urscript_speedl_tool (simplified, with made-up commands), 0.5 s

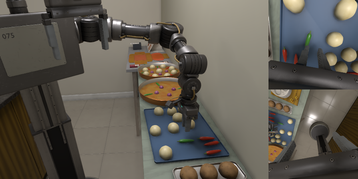R -130 91 435, 0 100 0, -81 0 -59, 110. L 197 504 651, 0 100 0, -10 0 100, 26. Base. Camera 578, -3 43 90, 100 6 0

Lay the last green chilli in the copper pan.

right: speedl(in_tool([0.000, 0.000, 0.000, 0.00, 0.00, 0.00]), a=5)
right: rq_move(0)
left: speedl(in_tool([0.008, -0.030, 0.001, 0.00, 0.00, 0.11]), a=5)
left: rq_move(194)
set_base([0.000, 0.000, 0.000])
